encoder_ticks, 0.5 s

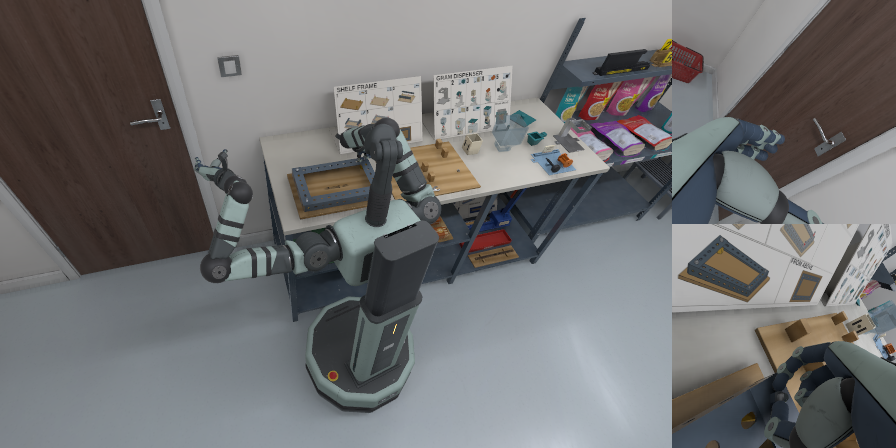R joints 141 -10 11 97 46 -37 64, 520 -244 885, 0 1 -100, 18 -98 -1, 1, tips 11 30 90, 20 49 93, 5 37 59, -8 34 53. L joints 159 83 79 125 85 21 61, 463 397 1181, 93 -38 -5, -34 -88 34, 81, tips 13 10 103, 18 -89 104, 3 -89 105, -11 -90 102. Torso joints 599. Base. Camera -610 530 2081, 55 -32 -77, -46 -89 4
3657,1930,2173,3149,2570,1630,2780,1,11,30,90,20,49,93,5,37,59,-8,34,53,3854,2987,2952,3468,3015,2282,2743,81,13,10,103,18,-89,104,3,-89,105,-11,-90,102,599,0,0,2048

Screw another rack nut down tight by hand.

3660,1931,2176,3158,2571,1632,2784,0,17,30,89,16,47,91,5,37,58,-8,34,53,3857,2989,2954,3470,3019,2279,2743,81,13,10,103,18,-89,104,3,-89,105,-11,-90,102,599,0,0,2048
